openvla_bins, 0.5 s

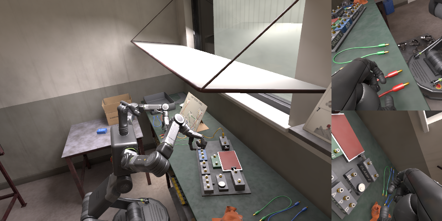R 198 238 1225, 17 99 0, 98 -17 5, 14, tips 17 27 106, 17 67 108, 6 44 74, -10 40 66, -22 39 59. L -19 195 1929, -19 93 30, -35 -35 87, 14, tips 17 -27 106, 17 -67 108, 7 -44 74, -10 -40 66, -21 -39 60. Base. Camera 1025, -13 -90 -42

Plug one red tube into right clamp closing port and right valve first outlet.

128 128 128 128 128 128 38 128 128 128 128 128 128 128 128 128 128 128 128 128 128 128 121 151 129 128 131 130 37 128 128 128 128 128 128 128 128 128 128 128 128 128 128 128 128 128 128
